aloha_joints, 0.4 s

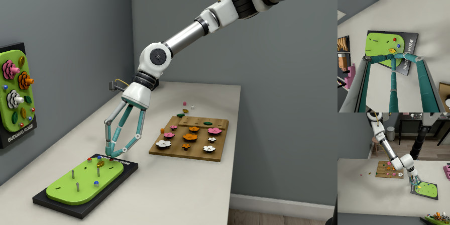R joints 76 46 -106 83 -78 30 -31, 616 -89 841, 31 49 -82, -44 -69 -57, 2, tips 0 -6 199, 7 4 199, -6 4 200. Torso joints 423. Base. Camera 243 655 1260, 25 -90 -35, -96 -27 -1
[1.326, 0.809, -1.857, 1.457, -1.369, 0.524, -0.549, 0.01, 0.000, -0.006, 0.199, 0.007, 0.004, 0.199, -0.006, 0.004, 0.200, 0.423, 0.000, 0.000, 0.000]

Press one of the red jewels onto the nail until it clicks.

[1.516, 0.586, -2.004, 1.324, -1.421, 0.851, -0.323, 0.00, 0.000, 0.000, 0.199, 0.003, 0.003, 0.199, -0.001, 0.001, 0.198, 0.424, 0.000, 0.000, 0.000]
